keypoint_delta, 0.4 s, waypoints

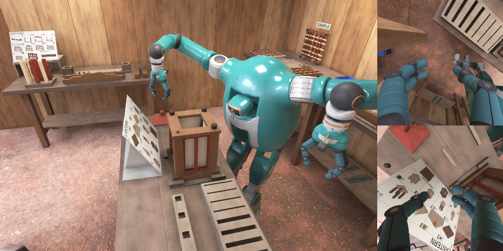R -157 516 1129, 1 100 -2, 89 -2 -45, 45, tips 0 -31 145, 12 31 147, -12 31 146. L 390 475 519, 0 100 0, -68 0 74, 49, tips 0 34 145, 12 -33 146, -12 -32 146. Base. Camera 766, 0 53 85, 100 1 0

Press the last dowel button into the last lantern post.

R428573608499499509502499496t500500500i500500500m500500500 L500500500496500503502500496t500500500i500500500m500499500 B500500500
